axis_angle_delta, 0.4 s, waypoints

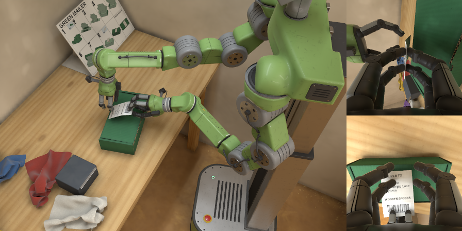R 648 -6 951, 6 0 -100, 0 -100 0, 35, tips 19 -25 147, 18 26 147, -18 25 147, -18 -25 147. L 550 5 960, 95 0 -31, -31 0 -95, 0, tips 18 9 145, 18 -3 143, -18 -4 144, -18 8 145. Base. Camera 232 900 2113, 10 -61 -79, -98 -19 2

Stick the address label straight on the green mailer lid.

right position: -0.1 0.2 -0.1; gripper: 3.5; index: 0.0 -0.1 0.0; middle: 0.0 0.0 0.0; ring: 0.0 0.0 0.0
left position: 0.0 0.0 -0.2; rotation: -0.65 -0.26 -0.71 0.8; thumb: 0.0 -0.6 -0.3; index: 0.0 0.9 -0.5; middle: 0.0 1.1 -0.5; ring: 0.0 -0.9 -0.3
base: 0.0 0.0 0.0
